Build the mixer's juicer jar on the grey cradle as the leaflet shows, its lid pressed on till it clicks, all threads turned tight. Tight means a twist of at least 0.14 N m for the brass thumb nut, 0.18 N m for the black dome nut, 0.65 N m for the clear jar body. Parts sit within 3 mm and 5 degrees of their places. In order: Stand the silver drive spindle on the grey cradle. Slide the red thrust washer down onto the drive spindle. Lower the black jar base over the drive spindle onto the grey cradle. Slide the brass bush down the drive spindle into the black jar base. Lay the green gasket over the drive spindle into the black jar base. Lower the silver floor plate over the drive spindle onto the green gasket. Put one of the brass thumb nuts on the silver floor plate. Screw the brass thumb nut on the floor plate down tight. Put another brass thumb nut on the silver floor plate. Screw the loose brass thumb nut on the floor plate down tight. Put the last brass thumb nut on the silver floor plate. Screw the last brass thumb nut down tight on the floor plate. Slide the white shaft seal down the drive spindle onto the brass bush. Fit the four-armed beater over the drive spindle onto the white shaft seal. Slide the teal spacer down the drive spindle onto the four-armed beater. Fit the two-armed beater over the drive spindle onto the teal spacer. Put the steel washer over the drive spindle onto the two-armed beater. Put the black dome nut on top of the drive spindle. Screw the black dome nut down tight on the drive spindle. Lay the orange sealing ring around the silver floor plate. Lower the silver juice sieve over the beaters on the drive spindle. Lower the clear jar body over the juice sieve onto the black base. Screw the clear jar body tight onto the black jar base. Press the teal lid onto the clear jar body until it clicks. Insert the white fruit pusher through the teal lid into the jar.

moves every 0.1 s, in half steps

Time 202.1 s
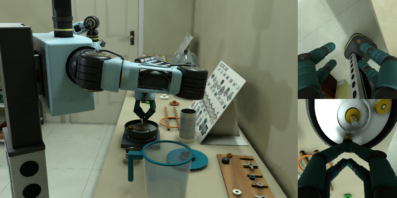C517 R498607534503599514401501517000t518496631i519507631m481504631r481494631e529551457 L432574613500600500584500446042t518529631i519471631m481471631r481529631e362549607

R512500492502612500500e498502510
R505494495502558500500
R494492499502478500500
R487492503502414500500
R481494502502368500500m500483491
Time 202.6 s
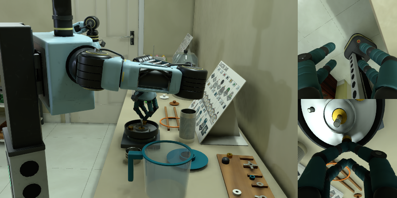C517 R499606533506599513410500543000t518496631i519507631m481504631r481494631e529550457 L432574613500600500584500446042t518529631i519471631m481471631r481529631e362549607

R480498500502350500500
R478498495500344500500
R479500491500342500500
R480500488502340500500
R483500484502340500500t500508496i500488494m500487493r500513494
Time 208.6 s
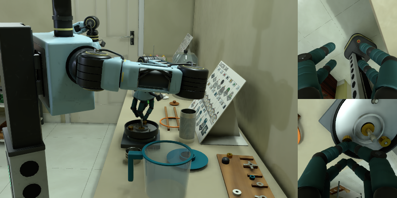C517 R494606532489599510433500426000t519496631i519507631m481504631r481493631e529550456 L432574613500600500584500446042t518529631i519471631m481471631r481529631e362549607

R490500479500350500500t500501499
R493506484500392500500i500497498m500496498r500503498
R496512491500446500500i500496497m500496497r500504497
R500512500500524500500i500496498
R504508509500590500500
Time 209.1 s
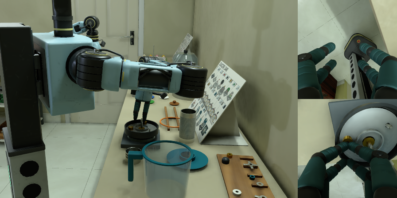C517 R492607530486599503483500401000t518495631i519508630m481505631r481492630e529549458 L432574613500600500584500446042t518529631i519471631m481471631r481529631e362549607

R508506512500634500500t500506497i500490496m500490495r500510496
R512506513502654502500t500510495i500484493m500484492r500516493
R516506512502660502500i500484492
R518506510502662502500m500484492r500516492
R520506504502662500500t501510495
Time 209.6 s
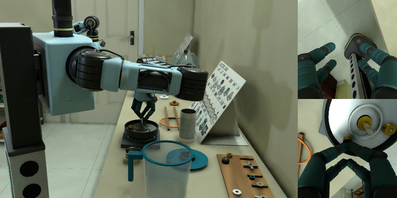C517 R496607533495599514406500465000t518496630i519507630m481504630r481494630e529551456 L432574613500600500584500446042t518529631i519471631m481471631r481529631e362549607

R520506500502662500500e499504504
R520506494502662500500i500484493m500483492
R518504492502654500500
R512498490502612500500
R505492495502556500500
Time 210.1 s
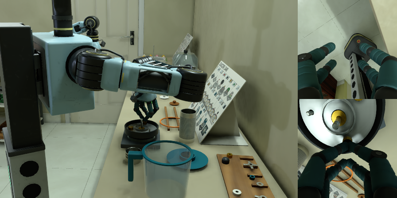C517 R499607533509599512419500559000t519496630i519507630m481504631r481493630e529552457 L432574613500600500584500446042t518529631i519471631m481471631r481529631e362549607

R496490501502478500500t500511495r500517492
R489492504500412500500
R483496503500370500500
R480498500500350500500r500517492
R478498497502344500500
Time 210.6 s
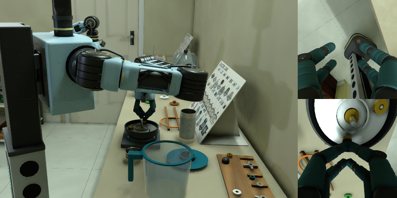C517 R497606533501599514400500507000t518496630i519507631m481504631r481493631e529551456 L432574613500600500584500446042t518529631i519471631m481471631r481529631e362549607

R479498493502340500500
R480500488502340500500e502488500
R483500484502340500500t500504498i500493497m500493496r500507496
R486500481502340500500t500502499i500496498m500496498r500504498
R490500479500348500500i500496498
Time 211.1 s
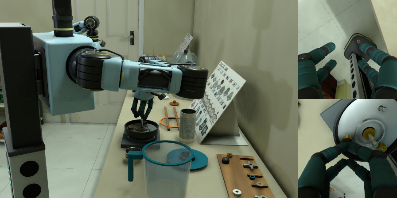C517 R493606531486599506460500408000t518495631i519508631m481505631r481493631e529550456 L432574613500600500584500446042t518529631i519471631m481471631r481529631e362549607

R494506482500390500500t500502499i500496498
R496512489500446500500i500496498
R500512500500524500500r500504498
R504508509500590500500m500496497
R507506514500634500500t500506497i500491496m500490495r500510495
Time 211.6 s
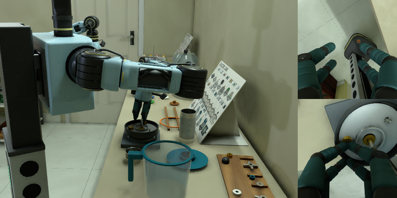C517 R493607530486599503476500403000t518495630i519508630m481505631r481492631e529550457 L432574613500600500584500446042t518529631i519471631m481471631r481529631e362549607

R511506515502654500500t501510495i500485493m500484491r500516492
R516506512502660500500i500484493r500516492
R518506510502662500500t501510496r500516492
R519504506502662502500m500484492
R520506502502662500500
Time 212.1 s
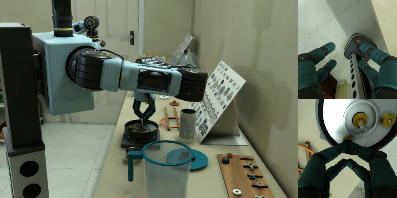C517 R496607533499599514401500487000t518496630i519506630m481504631r481493630e529552456 L432574613500600500584500446042t518529631i519471631m481471631r481529631e362549607

R519506496502662500500t500511495r500517492e499508506
R518504494502654500500
R514498493504612501500
R507492495502556498500
R496492501502478498500
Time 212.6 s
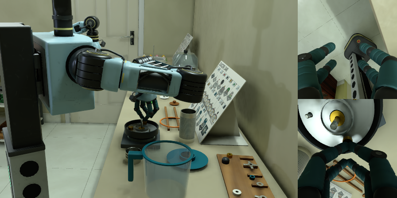C517 R500607533509599511420500560000t518496630i519507631m481504631r481494631e529553458 L432574613500600500584500446042t518529631i519471631m481471631r481529631e362549607

R487492503502412500500i500484492m500483491
R481496502502370500500
R480498500502350500500
R478498495500344500500
R479498493500342500500
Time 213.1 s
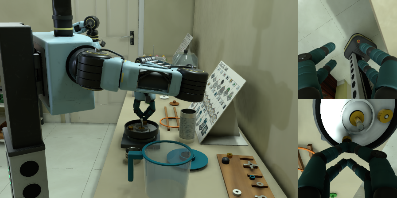C517 R496606533496599514403500474000t518496630i519507631m481504631r481494631e529551456 L432574613500600500584500446042t518529631i519471631m481471631r481529631e362549607

R480498490500340500500
R483500484502340500500t500504499i500493497m500492497r500507497
R486500479502340500500t500502499i500496498m500496498r500504498
R490500478502348500500r500504498
R493506484500390500500t500502499i500496498r500504498
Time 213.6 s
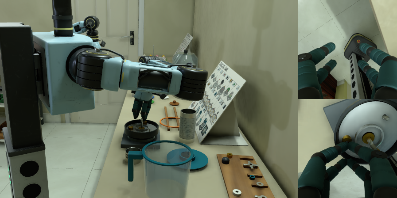C517 R493606530486599503479500402000t518495631i519508631m481505631r481493631e529551457 L432574613500600500584500446042t518529631i519471631m481471631r481529631e362549607

R498512491500446500500i500496498e501494506
R502512502500524500500e500500498
R504506509500590500500m500496498e500504492
R507506514500632500500t500506497i500490496m500490495r500510495e501508486
R511506515502652500500t501510495i500484492m500484491r500516491e501506488
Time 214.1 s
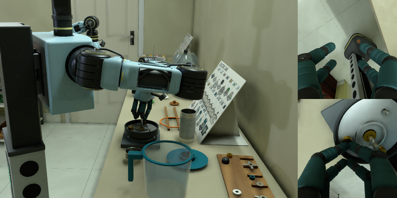C517 R493607532488599507448500415000t518496630i519507630m481505631r481493631e529550457 L432574613500600500584500446042t518529631i519471631m481471631r481529631e362549607

R516506512502660500500r500516492
R518506510502662500500m500484492
R520506504502662502500
R520506500502662502500t500510496
R521506496502662500500i500484493m500483492r500516492
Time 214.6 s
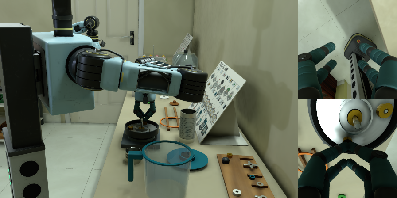C517 R497607533501599514400500509000t518496630i519507630m481504631r481493630e529552456 L432574613500600500584500446042t518529631i519471631m481471631r481529631e362549607

R518506492502654500500
R512506492502614498500
hold
Rr500517492
R500506498502510500500
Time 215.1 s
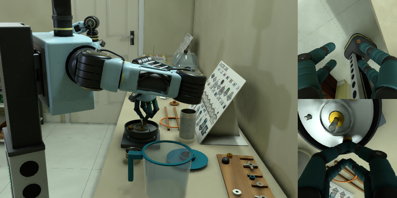C517 R500607532510599511423501563000t518496630i519507630m481504631r481493631e528554458 L432574613500600500584500446042t518529631i519471631m481471631r481529631e362549607

hold
hold
R500498500
R500494500502494498500
R493492503502452498500
R487492503502404500500
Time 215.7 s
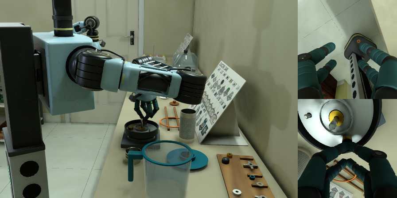C517 R500607533509599512419500559000t518496631i519507631m481504631r481493631e528554458 L432574613500600500584500446042t518529631i519471631m481471631r481529631e362549607

R481494502500368500500e505482487
R480498500500350500500
R478500495500344500500
R479500493502342500500
R480498488502340500500
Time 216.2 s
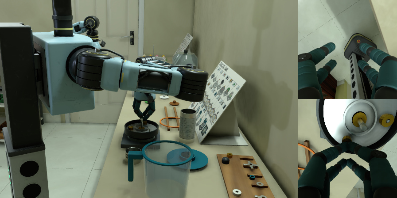C517 R495606533495599513407500464000t518496631i519507631m481504631r481493631e529551456 L432574613500600500584500446042t518529631i519471631m481471631r481529631e362549607

R483498484502340500500t501508496i500488494m500487493r500513494
R486498481500340500500t500502499i500496498m500496497r500505498
R490500479500348500500t500502499m500496498r500504498
R493506484500390500500t500502499i500496498m500496498
R498512491500446500500i500496498
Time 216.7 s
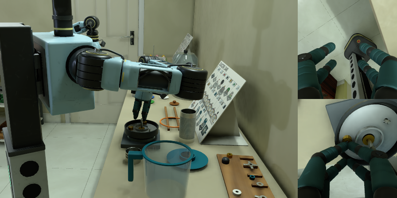C517 R493606530486599502485500401000t518495631i519508631m481505631r481493631e529551458 L432574613500600500584500446042t518529631i519471631m481471631r481529631e362549607

R502512500502526500500t500502499r500504498
R504508509502590500500
R507508514500634500500t500506497i500490496m500490495r500510495
R511508515500652502500t501510495i500485493m500484491r500516492e500504490
R516506512502660502500i500484493m500484491r500516492
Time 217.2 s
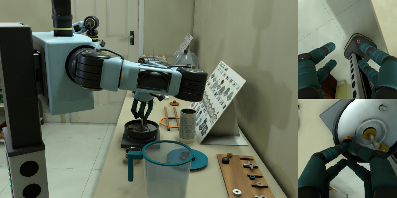C517 R493607532488599508447500415000t518496630i519507630m481505631r481493631e529552456 L432574613500600500584500446042t518529631i519471631m481471631r481529631e362549607

R516506510502662500500r500516492
R520506504502662500500m500484492
R520506500502662500500t500510496
R521506496502662500500i500484493r500517492
R520504492502654500500t500508497i500489496m500488495r500512495
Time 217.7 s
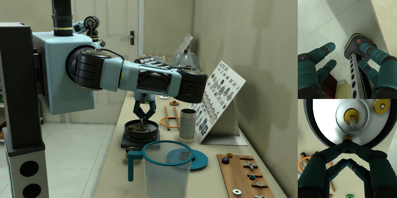C517 R497607533502599514400500510000t518496630i519507630m481504631r481493630e529553456 L432574613500600500584500446042t518529631i519471631m481471631r481529631e362549607

R514500493502612500500t501506498i500492497m500491496r500509497
R507494495502556498500
R496492501502478498500e503490497
R487492503502414500500t500507497i500490496m500489495r500511495e504484491
R481494502502370500500i500488495m500488494r500512494e505480487
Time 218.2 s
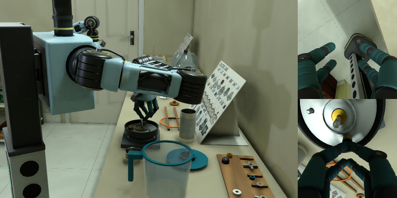C517 R499606533507599513411500546000t519496631i519508631m481505631r481493631e528553457 L432574613500600500584500446042t518529631i519471631m481471631r481529631e362549607

R480498500500350500500t500508496i500487494m500487493r500513493e504484489
R478500495500342500500t500509496i500486493m500485493r500515493e501494494
R479500493500340500500t500510495i500485492m500484491r500515492e500496500
R480498490502340500500t500511495i500483492m500483491r500517492e500496502
R483498484502340500500e501492504
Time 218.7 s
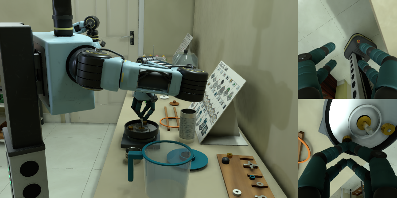C517 R495606533492599512417500444000t518496631i519507631m481504631r481494631e529551456 L432574613500600500584500446042t518529631i519471631m481471631r481529631e362549606

R486498481502340500500t500504498i500493497m500492496r500507497
R490500479500350500500t500502499i500496498m500496498r500504498
R493506484500390500500t500502499
R498512491500446500500i500496498
R500512500500524500500t500502499r500504498
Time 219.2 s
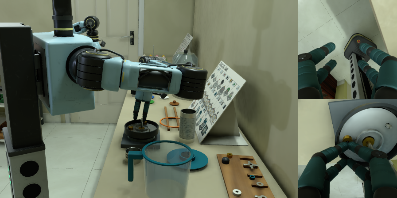C517 R492607530485599501492500400000t518496631i519508631m481505631r481493631e529551458 L432574613500600500584500446042t518529631i519471631m481471631r481529631e362549607

R504508509500590500500
R508508512500634500500t500506497i500490496m500490495r500510495
R512508513502654502500t501510495i500484492m500484491r500516492
R516508512502660502500t501510495m500484491r500516492
R516506510502662502500r500516492
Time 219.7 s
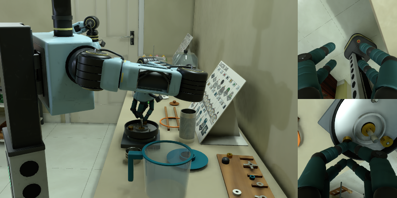C517 R494607533491599511423500437000t518496630i519507630m481504631r481493631e529552456 L432574613500600500584500446042t518529631i519471631m481471631r481529631e362549607

R520506504502662500500
R520506500502662500500t500510496i500484493m500483492r500517492
R521506496502662500500e498508508
R520504492502654500500e498508510
R514500493502612500500t501510495e498506510
